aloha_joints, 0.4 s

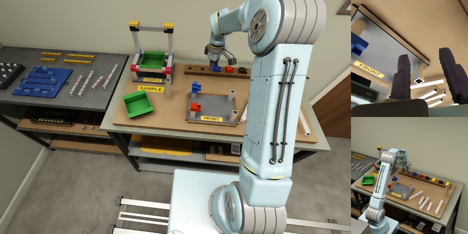R joints -4 37 8 86 -24 68 -63, 621 87 165, 0 0 -100, 84 -54 0, 35. Torso joints 535. Base. Camera 10 192 659, 54 6 -84, 10 -99 0
[-0.068, 0.645, 0.136, 1.494, -0.424, 1.184, -1.094, 0.48, 0.535, 0.000, 0.000, 0.000]

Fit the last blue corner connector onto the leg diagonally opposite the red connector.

[0.006, 0.826, 0.193, 1.185, -0.541, 1.354, -1.499, 0.53, 0.535, 0.000, 0.000, 0.000]
